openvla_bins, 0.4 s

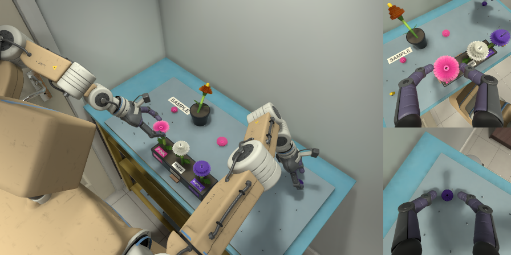R 368 168 948, 51 64 57, -27 75 -60, 42, tips 0 -30 146, 0 29 147. L -106 -4 940, 65 35 67, 24 75 -62, 51, tips 0 33 146, 0 -35 146. Base. Camera 917, -4 -63 -78

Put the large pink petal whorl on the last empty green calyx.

127 130 129 128 128 128 85 128 128 128 128 127 128 128 129 129 128 128 128 74 128 128 128 128 128 128 128 128 128
